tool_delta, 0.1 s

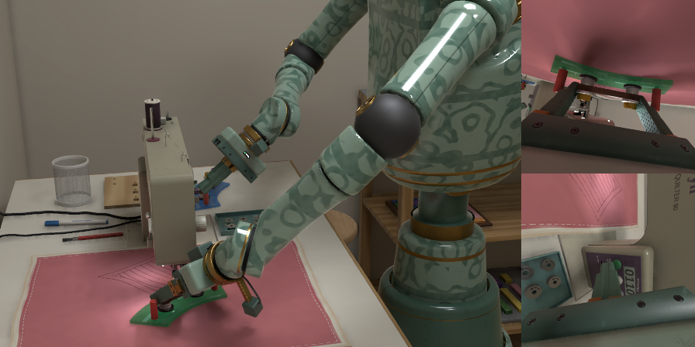R -126 597 1643, -74 62 -25, -58 -78 -21, 0. L -150 661 1313, -59 59 56, -69 -1 -72, 94. Base. Camera 696, -1 33 94, 100 2 0

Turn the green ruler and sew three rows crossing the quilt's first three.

R500500501 L505489501499501499492 B500500500
